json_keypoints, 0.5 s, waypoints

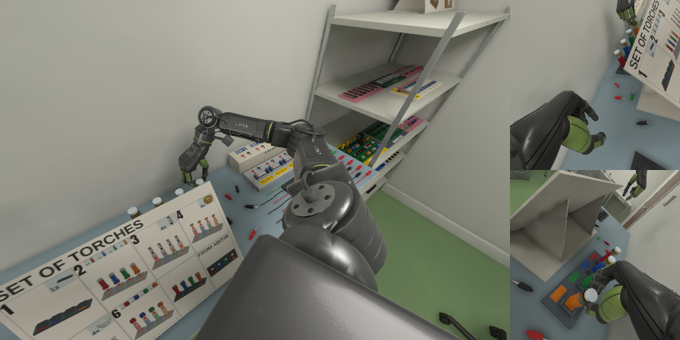R 461 -350 140, -1 0 -100, 25 97 -1, 20, tips 16 28 124, 24 65 126, 6 62 125, -10 41 60, -22 40 54. L 556 194 232, 0 0 -100, -50 87 0, 13, tips 15 -27 124, 15 -66 125, 7 -44 74, -10 -40 66, -21 -39 60. Base. Head -59 44. Camera 66 -71 622, 37 -62 -70, -86 -51 0
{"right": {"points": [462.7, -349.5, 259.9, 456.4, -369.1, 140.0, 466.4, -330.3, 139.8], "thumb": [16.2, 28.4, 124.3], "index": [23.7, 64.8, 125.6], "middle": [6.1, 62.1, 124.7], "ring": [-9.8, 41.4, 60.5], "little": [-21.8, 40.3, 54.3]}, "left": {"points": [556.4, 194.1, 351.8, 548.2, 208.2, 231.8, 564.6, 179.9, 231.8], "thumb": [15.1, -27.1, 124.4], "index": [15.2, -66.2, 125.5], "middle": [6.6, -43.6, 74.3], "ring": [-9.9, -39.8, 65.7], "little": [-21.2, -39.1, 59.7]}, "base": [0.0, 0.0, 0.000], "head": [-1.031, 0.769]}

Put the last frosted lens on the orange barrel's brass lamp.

{"right": {"points": [462.6, -349.5, 256.4, 458.3, -361.8, 136.4, 464.5, -337.8, 136.3], "thumb": [16.4, 30.3, 124.3], "index": [23.7, 62.8, 125.6], "middle": [6.1, 61.2, 123.9], "ring": [-9.9, 41.5, 60.7], "little": [-21.6, 40.3, 54.3]}, "left": {"points": [556.7, 194.4, 351.7, 548.5, 208.3, 231.7, 564.8, 180.2, 231.7], "thumb": [15.5, -27.3, 124.4], "index": [14.7, -65.7, 125.3], "middle": [6.5, -43.7, 74.3], "ring": [-10.0, -39.9, 65.7], "little": [-20.9, -39.0, 59.7]}, "head": [-1.029, 0.769]}
